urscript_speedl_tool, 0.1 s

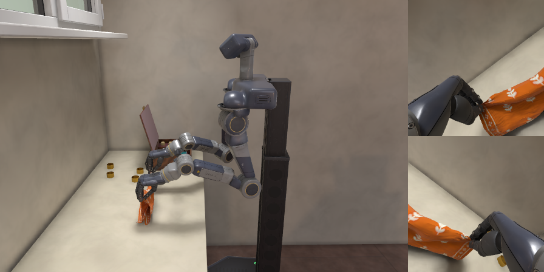R -267 624 1446, -38 93 -1, -93 -38 -3, 0, tips 15 36 125, 22 49 125, 5 50 127, -13 47 121, -28 49 110. L -258 624 1175, -38 93 -1, 93 38 3, 0, tips 16 -35 123, 21 -48 125, 4 -44 124, -12 -47 122, -28 -49 109. Base. Camera 1542, 0 29 96, 100 0 0

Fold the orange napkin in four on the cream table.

speedl(in_tool([-0.001, 0.125, -0.028, -0.08, 0.02, 0.01]), a=5) # right
rq_move(255) # right
set_thumb([0.000, 0.000, 0.000]) # right
set_index([0.000, 0.000, 0.000]) # right
set_middle([0.000, 0.000, 0.000]) # right
set_ring([0.000, 0.000, 0.000]) # right
set_little([0.000, 0.000, 0.000]) # right
speedl(in_tool([-0.001, -0.117, -0.036, 0.10, -0.03, 0.01]), a=5) # left
rq_move(255) # left
set_thumb([0.000, 0.000, 0.000]) # left
set_index([0.000, 0.000, 0.000]) # left
set_middle([0.000, 0.000, 0.000]) # left
set_ring([0.000, 0.000, 0.000]) # left
set_little([0.000, 0.000, 0.000]) # left
set_base([0.000, 0.000, 0.00])
